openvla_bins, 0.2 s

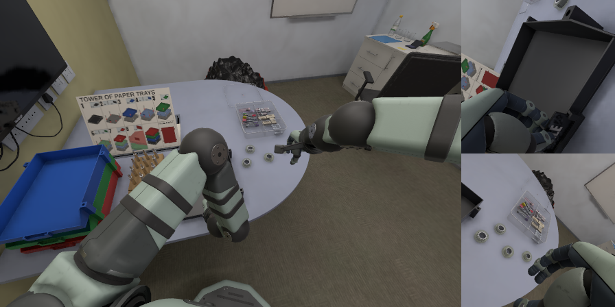R 181 7 526, 0 67 75, 9 -74 66, 30, tips 13 18 105, 20 60 105, 5 61 105, -9 34 55. L -78 227 692, -23 61 76, 19 80 -57, 0, tips 13 -35 104, 20 -45 105, 5 -46 105, -8 -36 47. Base. Camera 707, 0 -66 -75

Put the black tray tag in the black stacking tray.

128 128 128 128 128 128 95 128 128 128 128 128 128 128 128 128 128 128 128 128 128 128 128 128 128 0 128 130 129 128 128 128 128 128 128 128 128 128 128 128 128
